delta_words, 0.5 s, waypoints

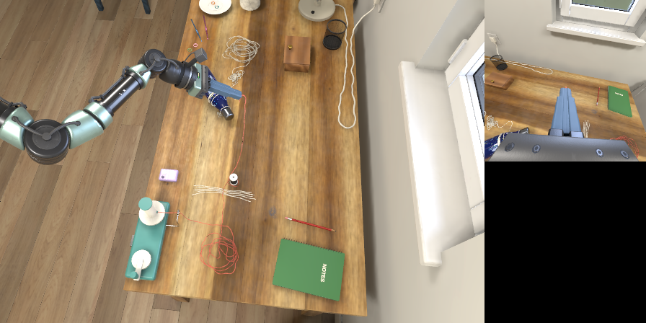R -22 820 614, 83 55 3, 4 0 -100, 0. Camera 1954, -1 90 44, 100 1 0

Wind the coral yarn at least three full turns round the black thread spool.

R right 68 down 16 near 94 tipright 2
